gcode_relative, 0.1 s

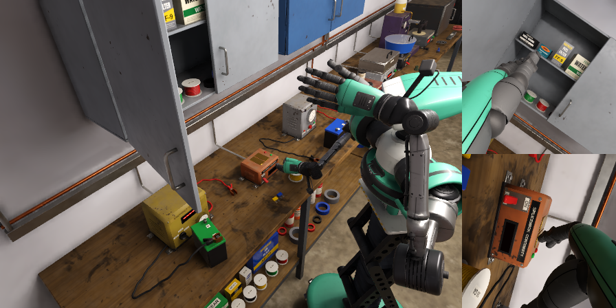R 296 -415 133, -15 -86 -48, 99 -16 -2, 96, tips 15 -12 123, 24 105 124, 6 106 125, -10 41 66, -22 39 60. L 295 114 841, 2 -99 -16, -96 2 -28, 28, tips 56 -104 75, 27 -141 100, 4 -154 102, -17 -145 97, -39 -121 88. Camera 575 848 1197, 1 -80 -60, -100 5 -8

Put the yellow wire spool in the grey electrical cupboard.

T1 G91 G1 X-9.8 Y4.3 Z-4.6 A-2.1 B0.3 C-0.2 S96.0
T2 G91 G1 X0.0 Y0.0 Z0.0 A0.0 B0.0 C0.0 S29.0
